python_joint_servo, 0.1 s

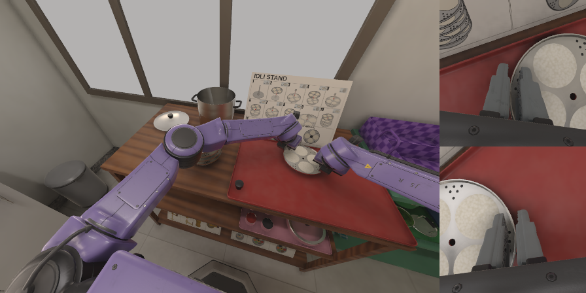R joints 112 52 65 108 36 91 63, 592 -276 819, 52 -29 -80, -49 -87 0, 14. L joints 100 -6 73 52 73 59 19, 672 -133 820, 52 -29 -80, -49 -87 0, 14. Torso joints 566. Base. Head 17 45. Camera 128 24 1285, 68 21 -71, 29 -96 0
right.servo_j([1.956, 0.909, 1.134, 1.892, 0.632, 1.586, 1.096])
right.gripper.move(0.014)
left.servo_j([1.748, -0.113, 1.270, 0.906, 1.280, 1.025, 0.338])
left.gripper.move(0.014)
torso.move(0.566)
base.move(0.000, 0.000, 0.000)
head.move(0.296, 0.785)

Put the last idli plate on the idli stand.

right.servo_j([1.947, 0.909, 1.132, 1.890, 0.629, 1.577, 1.104])
left.servo_j([1.739, -0.116, 1.267, 0.899, 1.277, 1.018, 0.339])
